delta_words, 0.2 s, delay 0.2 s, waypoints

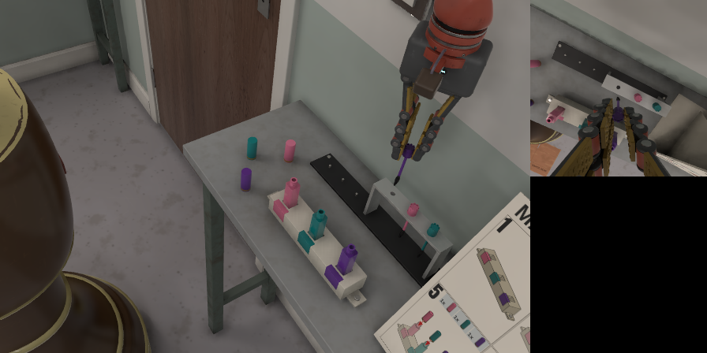R 245 514 516, 1 100 0, 88 -1 -47, 14. Base. Camera 729, 5 76 65, 100 -7 0

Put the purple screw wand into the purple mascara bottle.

R left 40 up 10 near 50 ccw 18 close 4 B500500500
